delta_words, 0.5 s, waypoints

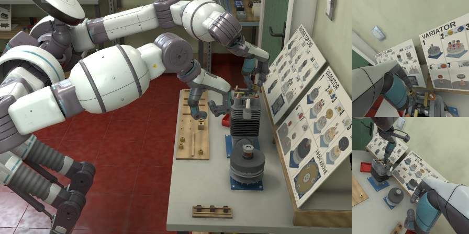R 91 610 1066, 0 100 0, 96 0 29, 9, tips 24 37 133, 26 79 135, 9 54 93. L 270 654 1389, 5 100 3, -85 6 -53, 9, tips 22 -37 153, 25 -77 154, 9 -55 88. Base. Camera 896, -1 49 87, 100 1 0

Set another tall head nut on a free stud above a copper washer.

R right 0 open 1t500500500i500500500m500500500 L up 16 open 3t500502500i499497500m499500505 B500500500
